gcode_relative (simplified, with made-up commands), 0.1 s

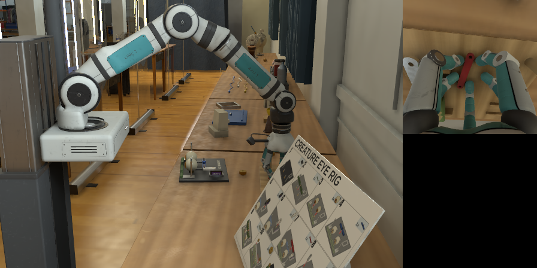R 675 94 23, 0 1 -100, 82 57 1, 44, tips 0 -30 146, 29 -9 146, 17 24 146, -18 24 146, -29 -9 146. Base. Camera 401 -1312 551, 1 96 -26, 100 -1 0

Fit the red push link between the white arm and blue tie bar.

G91 G1 X0.9 Y2.4 Z-0.1 A-0.1 B0.1 C0.2 S43.7
